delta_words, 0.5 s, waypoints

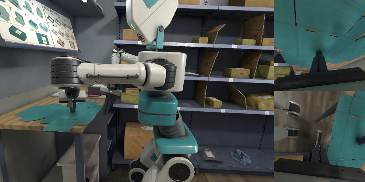R -187 347 897, -24 97 0, -97 -24 2, 3. L -373 320 855, -27 75 60, -92 -2 -40, 3. Base. Camera 339, 1 21 98, 100 -4 0

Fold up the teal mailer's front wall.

R left 27 down 2 away 2 open 3 L down 15 near 2 tipnear 1 tipright 1 open 4 B500500500
